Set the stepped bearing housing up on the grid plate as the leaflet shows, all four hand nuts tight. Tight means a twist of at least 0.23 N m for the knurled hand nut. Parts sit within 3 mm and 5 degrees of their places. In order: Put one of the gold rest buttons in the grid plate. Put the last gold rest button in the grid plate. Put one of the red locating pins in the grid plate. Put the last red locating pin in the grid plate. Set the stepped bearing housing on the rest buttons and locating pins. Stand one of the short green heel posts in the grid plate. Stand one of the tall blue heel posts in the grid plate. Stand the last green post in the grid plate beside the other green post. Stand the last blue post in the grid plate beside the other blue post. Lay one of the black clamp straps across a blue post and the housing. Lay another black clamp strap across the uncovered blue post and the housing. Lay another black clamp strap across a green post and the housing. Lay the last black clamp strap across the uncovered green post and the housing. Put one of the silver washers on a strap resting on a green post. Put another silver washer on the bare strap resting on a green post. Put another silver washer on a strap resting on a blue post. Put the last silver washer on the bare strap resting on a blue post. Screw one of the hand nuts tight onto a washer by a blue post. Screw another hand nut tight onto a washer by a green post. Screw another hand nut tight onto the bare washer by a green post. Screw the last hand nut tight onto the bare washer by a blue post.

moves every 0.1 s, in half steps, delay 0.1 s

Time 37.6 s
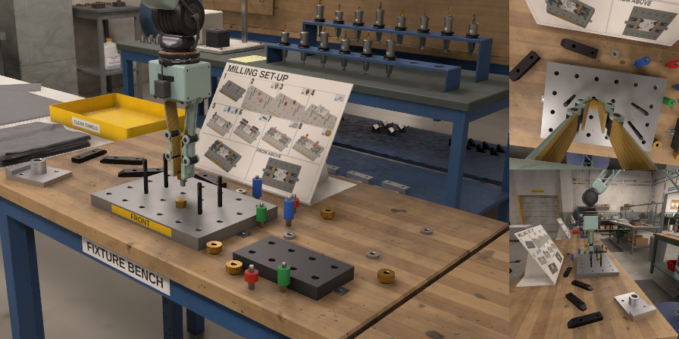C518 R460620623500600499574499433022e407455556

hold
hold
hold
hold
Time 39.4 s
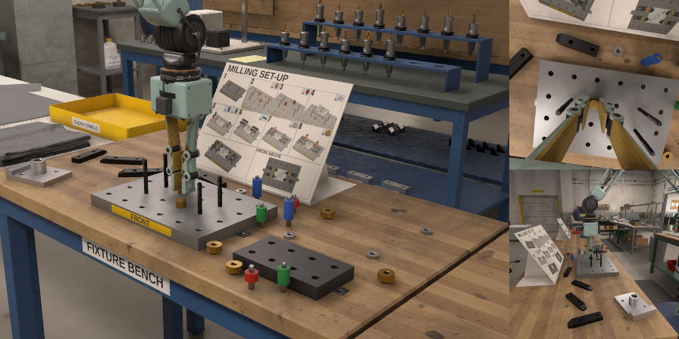C518 R460629623500600500574500433022e409459559

hold
hold
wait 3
R500488500
R504474499500500500507
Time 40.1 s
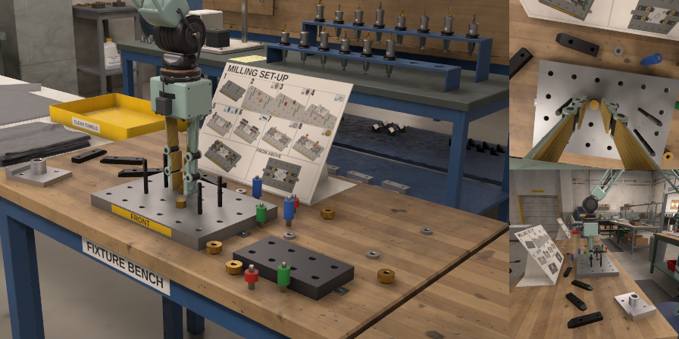C518 R460629623500600500574500433035e409459559

R524456495
R549448491
R575454487
R590466482
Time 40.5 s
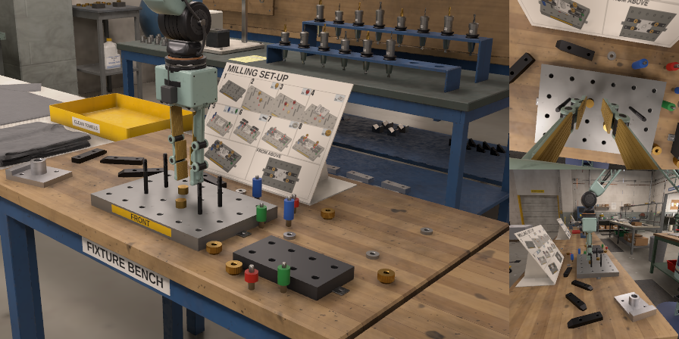C518 R465621622500600500574500433042e410456555

R601482481
R605492480
R607500480
R607502480
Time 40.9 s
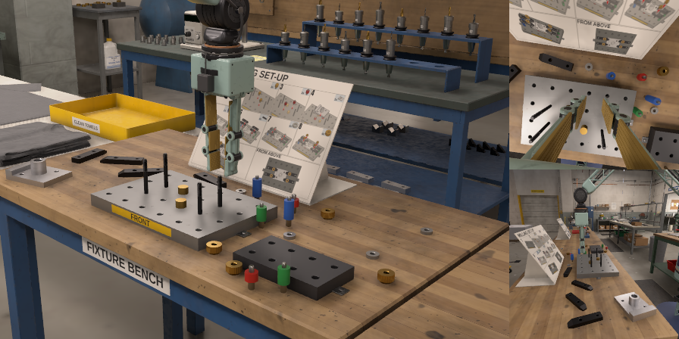C518 R485615618499600500574501433042e420460550

R605504480
R603506481
R597512482
R584514485
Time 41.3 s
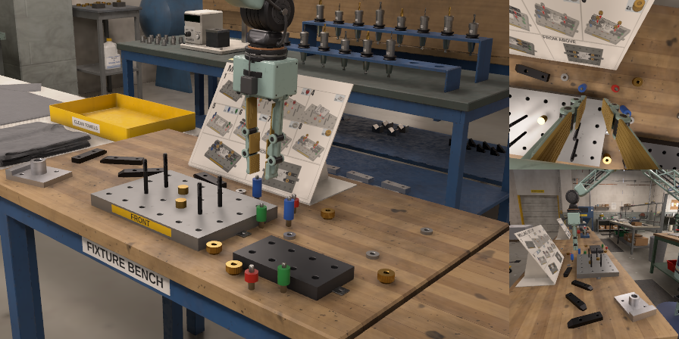C518 R508615614498600500574501433042e433471547

R564520488
R545524492
R524524495
R506520499
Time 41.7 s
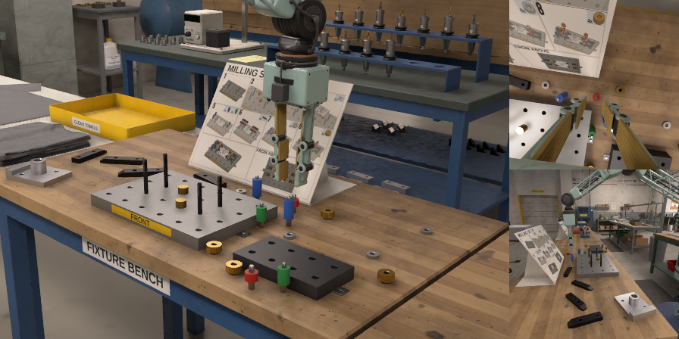C518 R522619611498600500574501433042e441480546

R498510501
hold
hold
R500500500
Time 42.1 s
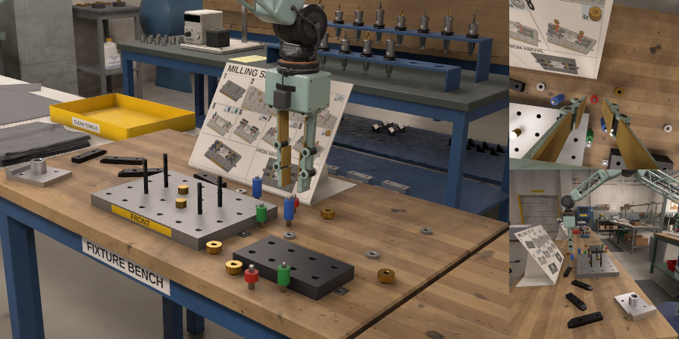C518 R523622611500600500574500433042e442481546

hold
hold
hold
R500510500
R502522500
